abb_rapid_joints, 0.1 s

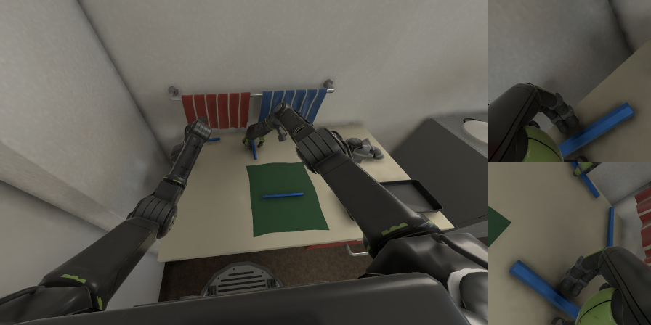R joints 73 1 -39 6 78 -69 -101, 658 -111 796, 18 0 -98, 3 100 1, 32, tips 15 23 125, 24 70 125, 7 71 125, -10 40 66, -22 39 59. L joints 46 -1 -24 61 -22 -109 93, 584 201 795, 1 0 -100, -15 -99 -1, 34, tips 15 -22 125, 24 -71 125, 7 -71 125, -10 -40 66, -21 -39 60. Torso joints 392. Base. Head -6 50. Camera 101 -8 1356, 63 -6 -77, -10 -100 0
T_ROB_R: MoveAbsJ [72.9,1.4,-39.3,5.7,78.2,-69.1,-101.1], vmax, fine, tool0;
T_ROB_R: g_MoveTo 31.8;
T_ROB_R: Set_thumb [15.1,23.4,124.6];
T_ROB_R: Set_index [23.9,69.9,125.1];
T_ROB_R: Set_middle [6.8,70.6,125.3];
T_ROB_R: Set_ring [-9.8,40.0,66.0];
T_ROB_R: Set_little [-21.5,39.1,59.3];
T_ROB_L: MoveAbsJ [45.5,-1.1,-24.4,61.2,-21.6,-108.6,93.0], vmax, fine, tool0;
T_ROB_L: g_MoveTo 34.2;
T_ROB_L: Set_thumb [14.9,-22.1,124.6];
T_ROB_L: Set_index [23.8,-71.5,125.0];
T_ROB_L: Set_middle [6.8,-71.2,124.8];
T_ROB_L: Set_ring [-9.5,-40.4,65.9];
T_ROB_L: Set_little [-21.4,-39.0,60.1];
Set_torso [392.2];
Set_base [0.0,0.0,0.0];
Set_head [-5.7,50.4];

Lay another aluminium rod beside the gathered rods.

T_ROB_R: MoveAbsJ [72.4,1.9,-39.5,7.2,78.1,-69.3,-100.3], vmax, fine, tool0;
T_ROB_R: g_MoveTo 30.5;
T_ROB_R: Set_thumb [15.2,26.4,124.6];
T_ROB_R: Set_index [24.0,68.0,125.1];
T_ROB_R: Set_middle [6.8,68.1,125.3];
T_ROB_R: Set_ring [-9.9,40.0,66.2];
T_ROB_R: Set_little [-21.2,39.7,58.5];
T_ROB_L: g_MoveTo 33.0;
T_ROB_L: Set_thumb [15.0,-25.1,124.5];
T_ROB_L: Set_index [23.8,-69.5,125.5];
T_ROB_L: Set_middle [6.8,-69.2,125.3];
T_ROB_L: Set_ring [-9.5,-40.4,65.8];
T_ROB_L: Set_little [-21.1,-39.8,59.7];
Set_head [-5.6,50.4];
